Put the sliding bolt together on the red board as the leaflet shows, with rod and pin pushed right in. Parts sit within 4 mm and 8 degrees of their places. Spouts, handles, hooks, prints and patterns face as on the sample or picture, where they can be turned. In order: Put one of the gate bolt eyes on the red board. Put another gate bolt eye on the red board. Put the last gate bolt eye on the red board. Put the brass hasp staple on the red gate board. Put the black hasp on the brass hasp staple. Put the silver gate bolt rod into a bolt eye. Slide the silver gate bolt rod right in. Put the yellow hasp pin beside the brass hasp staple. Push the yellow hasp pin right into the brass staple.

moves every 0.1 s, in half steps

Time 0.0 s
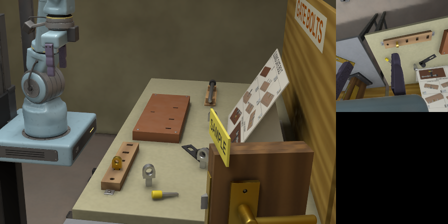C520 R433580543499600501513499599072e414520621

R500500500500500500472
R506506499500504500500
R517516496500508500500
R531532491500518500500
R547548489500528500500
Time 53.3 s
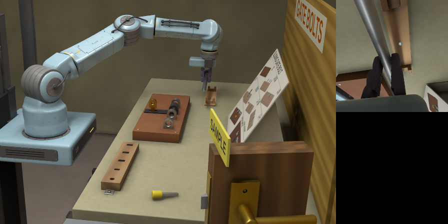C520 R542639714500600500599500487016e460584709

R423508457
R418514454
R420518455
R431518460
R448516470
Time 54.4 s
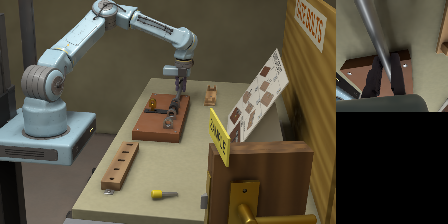C520 R518644701499600500599501487016e440572717

R497498493
R497498486
R495496481
R496496472
R494496464e504494493
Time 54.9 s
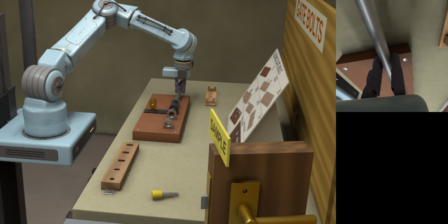C520 R517644696499600500599501487016e440571716

R493498454
R494498445
R493496439
R492496441
R492496441
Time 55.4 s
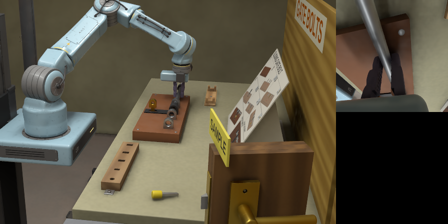C520 R515645682499600500599501487016e443567712

R493496439
R493496439
R493496439
R492496444e516492482
R493496446
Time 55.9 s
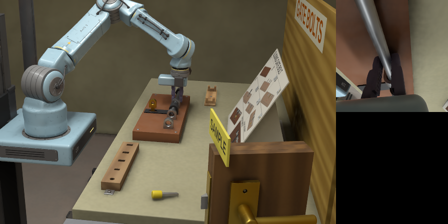C520 R512644667499600501599501487016e447564707

R496496460
R498496480
hold
hold
R499500497498500499511
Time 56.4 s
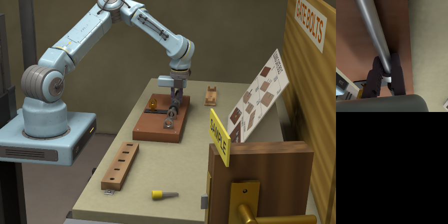C520 R512644664499600500599501487016e448563705

hold
hold
hold
R502500501
R504498500502500501500
R505494503
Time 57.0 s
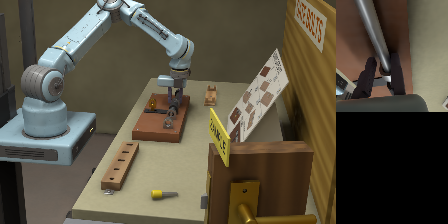C520 R512644664499600500599500487027e448563705

R505482510
R502470523500500500474
R502464543
R502466565
R503480582497500501500
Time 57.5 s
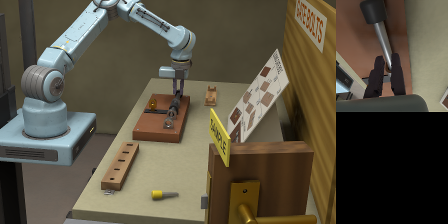C520 R513637673499600501599501486007e443560706

R504492589e472522537
R505504588e478528536
R504512578e484528530
R504526551
R500536526
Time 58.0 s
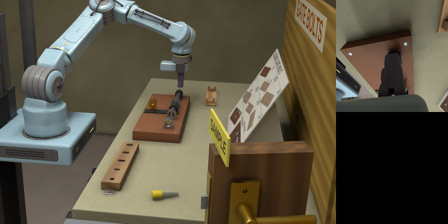C520 R514639694499600499599501486000e438567715

R501534506
R499524494
R497512489
R498504485
R496500472
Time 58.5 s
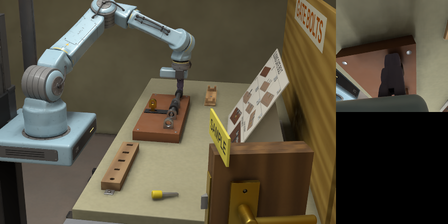C520 R514644693499600499599501486000e439570716

R495500455
R493500442
R492500434
R490500435e515488483
R492500441
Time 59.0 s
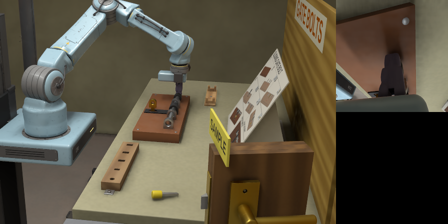C520 R512644679499600500599501487000e442566712

R494502449
R495500455
R496500465
R496500472
R496500479
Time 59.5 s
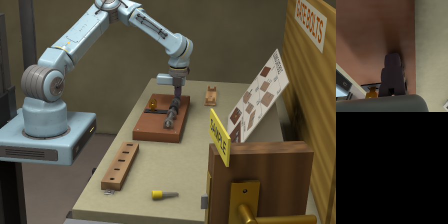C520 R511644670499600500599501486000e445563708

R499500486
R499500490
hold
hold
R501500506
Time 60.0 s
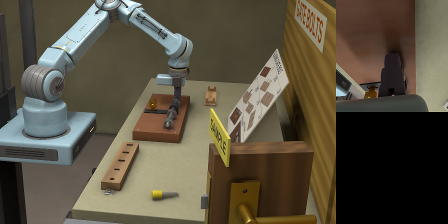C520 R511644668499600500599501487000e445563707

R501498517500500500500
R503486518
R500468507
R500442500
R500424496500498500532e479464480
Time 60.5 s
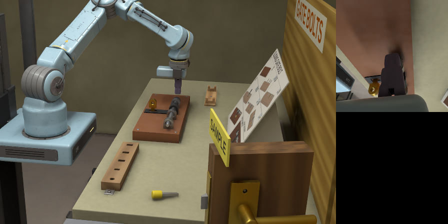C520 R511635671499600500599501487000e442559706

R499432476500490500500e487462471
R494452452500484500500
R492478425502476501500
R489500404502466501500
R490510395500464500500
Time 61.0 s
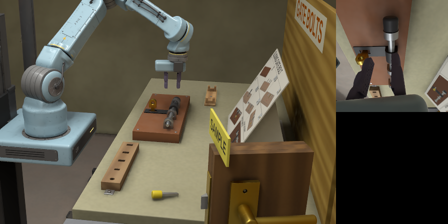C520 R510627655498600501600501506032e443548694

R488512394500464500500e530474432
R488512394500462500500e531478430
R487512391500462500500e532478426
R486512393500464500500e532482421
R486514393502464501500e532488421
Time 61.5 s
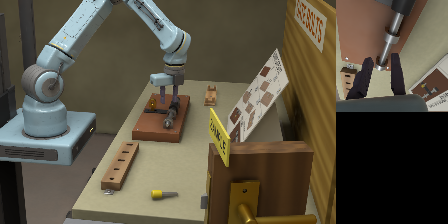C520 R506631623498600502590501543032e452542673

R488512394502462501500e532494421
R489512392500462500500
R487512391500462500500
R487512391500462500500
R488512394500464500500
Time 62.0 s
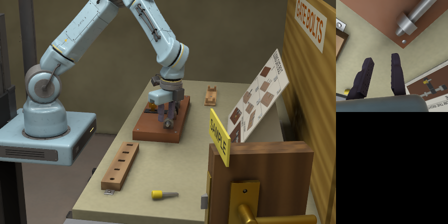C520 R502634593497600502569501573032e460541650

R488514394500464500500e525514421
R488514394500462500500
R486514393499462502500
R486512393499464502500
R489514392500464500500
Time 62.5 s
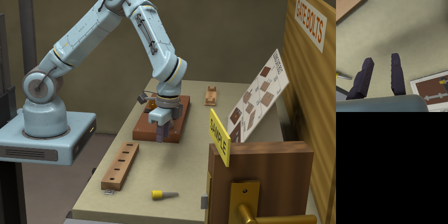C520 R499638564495600502539500592032e465545628

R489514392500462500500e509528416
R486514393500462500500e506532417
R488514394500462500500e503534415
R487514391500462500500e497538414
R487514396499464502500
